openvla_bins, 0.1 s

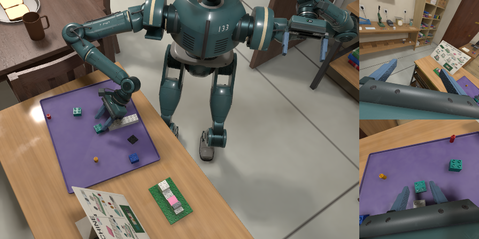R -317 10 1441, -63 68 38, -50 -73 47, 52. L 397 -208 1142, -18 96 -23, -98 -18 3, 110. Base. Camera 1264, 6 -56 -82

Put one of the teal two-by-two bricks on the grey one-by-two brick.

127 133 133 128 128 128 121 128 128 128 128 128 128 255 128 128 128
